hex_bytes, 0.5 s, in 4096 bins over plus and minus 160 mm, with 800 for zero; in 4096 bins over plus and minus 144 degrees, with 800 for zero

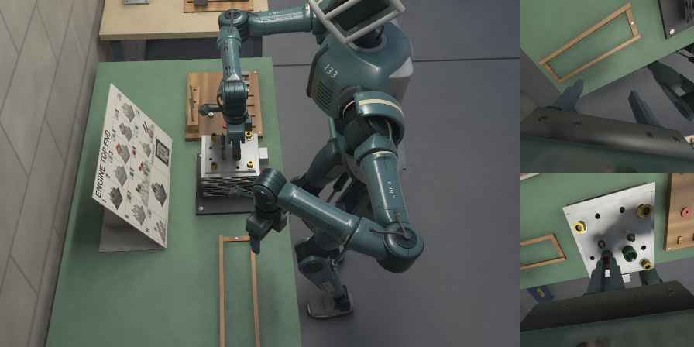R -60 1203 1045, 0 100 0, -6 0 100, 10. L 26 1171 726, 0 100 1, 61 -1 79, 82. Base. Camera 1382, 1 79 62, 100 -1 0

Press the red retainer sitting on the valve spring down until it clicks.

8037FA7C57FD7FE7FFB1D800800800800800800417800800800
